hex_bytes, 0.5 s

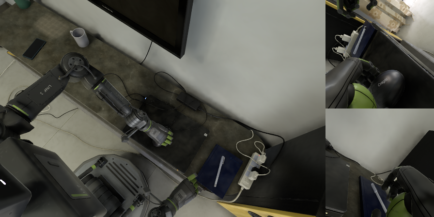R 121 939 46, 42 83 38, 62 -56 54, 24, tips 17 20 106, 16 74 108, 6 43 75, -10 40 66, -22 39 60. L -4 974 251, 22 94 25, -75 -1 66, 58, tips 16 -12 125, 20 -85 125, 4 -84 125, -12 -80 122, -28 -81 109. Camera 1029, 0 93 38, 100 0 0

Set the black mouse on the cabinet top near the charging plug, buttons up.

800800800800800800BDB800800800800800800800800800800800800800800800802B9D63F7DE80B79F8E0800800800800800800800800800800800800800800800
